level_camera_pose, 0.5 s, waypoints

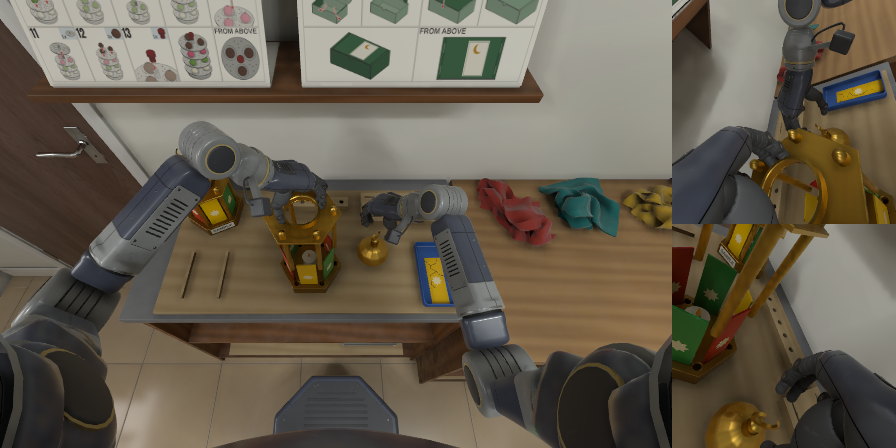R 108 659 405, 0 100 0, -70 0 71, 48, tips 15 15 124, 24 78 125, 6 78 125, -10 40 66, -22 39 60. L -74 513 363, 0 100 0, -87 0 -50, 72, tips 16 -3 124, 24 -91 125, 6 -91 125, -10 -43 56, -22 -42 51. Base. Head 0 57. Camera 818, 0 84 54, 100 0 0
R527665351500600500430500571048t500500500i500500500m500500500r500500500l500500500 L482628341500600500413500450072t500500500i500500500m500500500r500500500l500500500 B500500500 E500500

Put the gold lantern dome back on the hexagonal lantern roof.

Rt500499500r500500499 L482647340500600500413500450058t502462494i498519500m500519497r500501500
